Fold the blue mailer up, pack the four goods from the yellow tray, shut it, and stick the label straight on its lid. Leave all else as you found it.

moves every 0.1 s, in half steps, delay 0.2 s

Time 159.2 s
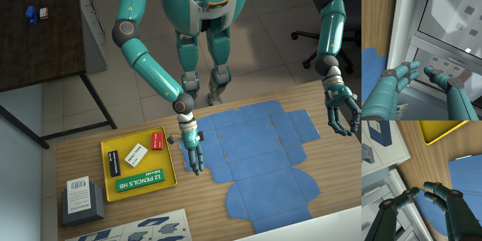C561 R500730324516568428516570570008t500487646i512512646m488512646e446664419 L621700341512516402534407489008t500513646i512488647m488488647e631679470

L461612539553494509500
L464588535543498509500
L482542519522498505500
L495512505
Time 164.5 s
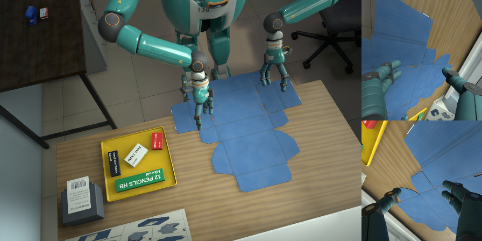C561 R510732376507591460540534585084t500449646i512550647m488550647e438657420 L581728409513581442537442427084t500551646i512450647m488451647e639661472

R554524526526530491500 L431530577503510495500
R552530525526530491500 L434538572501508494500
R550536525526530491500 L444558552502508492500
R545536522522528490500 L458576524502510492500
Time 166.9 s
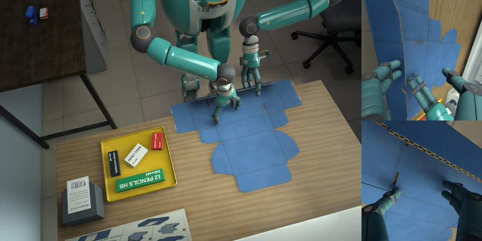C561 R532745387510599492576498565085t500448645i512550646m488550647e460670419 L561728404513581443518442421084t500551646i512450646m488450647e622664457

Rt500504501 L485472562
R498528502t500505501 L484470564i500501501m500501501
L491482541i500500501m500500501
L499496514i500497500m500497500
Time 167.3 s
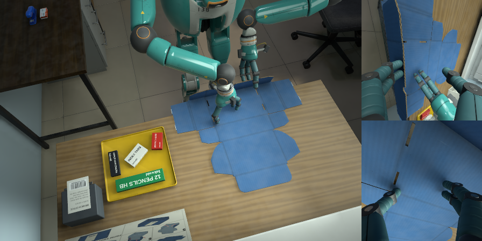C561 R532745387510599492576498565085t500448645i512550647m488550647e460670419 L559724413513581443518441421081t500551646i512454646m488454646e623663457

Rt500505501 Li500496500m500496500
hold
hold
hold
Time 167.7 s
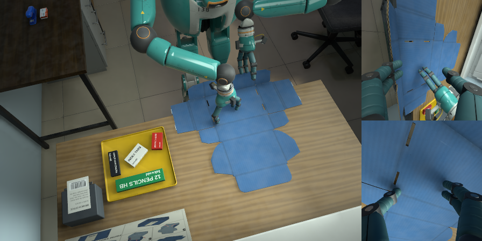C561 R532745387510599492576498565084t500449645i512550647m488550647e460670419 L557721418513581442518441421083t500552646i512451647m488451647e623663457

L501500494
hold
L501500494
Ri500500501
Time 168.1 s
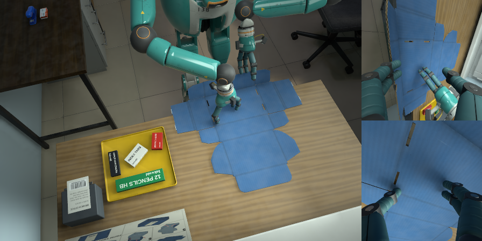C561 R532745387510599492576498565084t500449646i512550647m488550647e460670419 L557721418513581443518441421084t500552646i512450647m488450647e623663457

Rt500505501
hold
R498514502 L487504512508500502500
R500490502e495488497 L462508537522500505500
R496470491502506492500t500496501i500509501m500509500e478480495 L447514548531500507500
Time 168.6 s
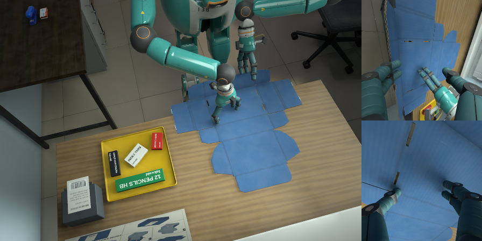C561 R532745387510599492576498565084t500449646i512550647m488550647e460670419 L557721418513581443518441421084t500552646i512450647m488450647e623662457

R491456467503520476500t500491500i500508500 L448526544533500507500
R483460455507530465500t500490499i500506499m500507500 L460546526533502507500
R480466451510532463500t500494499 L480564508535502507500
R480466449510532463500t500497499 L494572499535500509500
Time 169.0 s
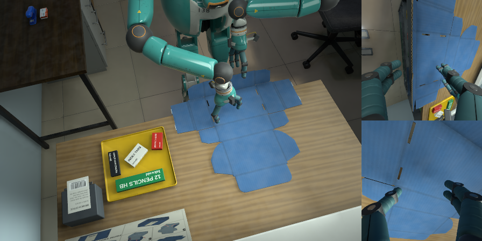C561 R532739384517598493580491560092t500447647i512556648m488555647e455667418 L548725427509591460520459411084t500552646i512450647m488450647e616665453

R481466447508532463500 L498576498533500509500
R476472448507532465500 L500558498525500507500
R472478449509532465500 L500528500
R470488447510534463500
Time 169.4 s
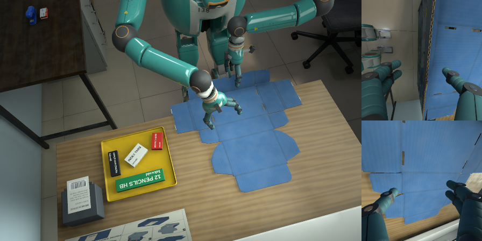C561 R528730373542590491585464538099t500442646i512558647m488558647e443669421 L545740428504599484522484404084t500552646i512450647m488450647e614672454

R470498447508534463500
R470506449507532465500 L502510500502500500500
R468512450507532465500 L502522500
R467516454508534463500 L500528502
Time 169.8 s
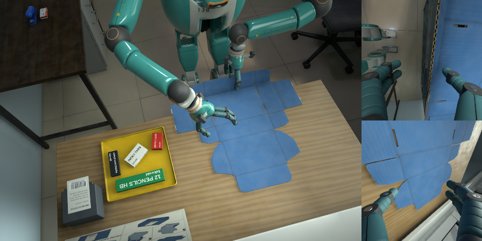C561 R521726359564575482577437511099t500441646i512558647m488558647e434677426 L545743428502599489522489403084t500552646i512450647m488450647e614674455

R466518456508534463500 L500524502
R464520456507532465500 L500518502
R462522455507532465500 L499518504
R471518465506526473500 L500516502
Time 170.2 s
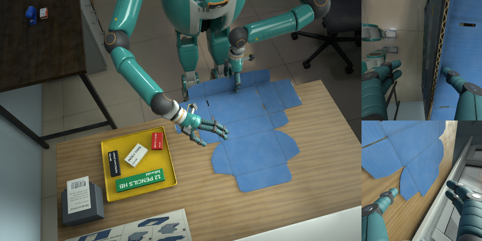C561 R515728350575559470559420492099t500441646i512558647m488558647e432684430 L545748428502599490522490403084t500551646i512450647m488450647e614676455

R487510485 L500510502t500498500
R515504495500502498500e511498494
R549504492e534494485
R570506490e551496480
